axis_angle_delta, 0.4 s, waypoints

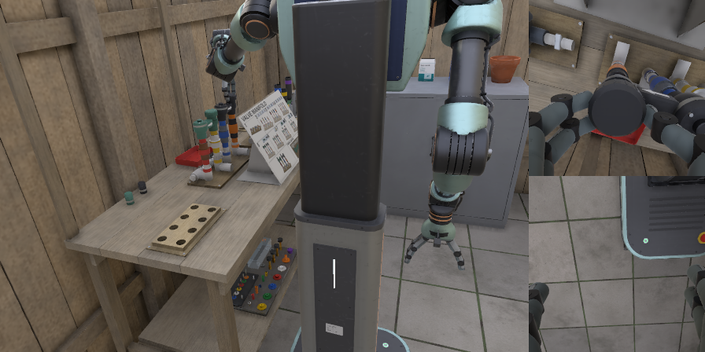R 120 -235 685, 0 0 -100, 0 100 0, 126, tips 0 -75 146, 12 74 147, -12 74 147. L 525 610 1064, 1 1 -100, -97 -23 -1, 39, tips 0 30 144, 12 -29 146, -12 -23 146. Base. Camera -896 -161 1451, 82 37 -43, 37 -92 -8

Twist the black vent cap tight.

right position: 0.0 0.0 0.0
left position: -0.2 -0.2 -0.2; rotation: -0.01 0.02 -1.00 54.3; gripper: 2.4; thumb: 0.0 -3.4 -1.4; index: 0.0 3.3 -1.3; middle: 0.0 2.9 -1.2
